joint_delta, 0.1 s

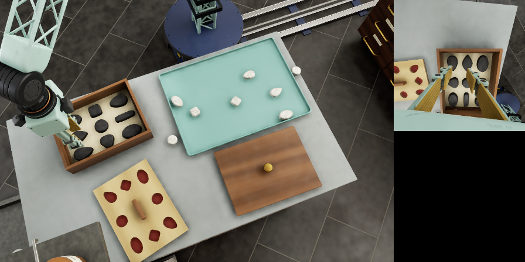R joints 46 60 58 2 61 -134, 748 -735 106, 3 0 -100, -100 5 -3, 49. Torso joints 155. Camera 1200 -471 1083, -31 10 -94, 35 94 -2

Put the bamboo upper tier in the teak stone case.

R488509476522505591485
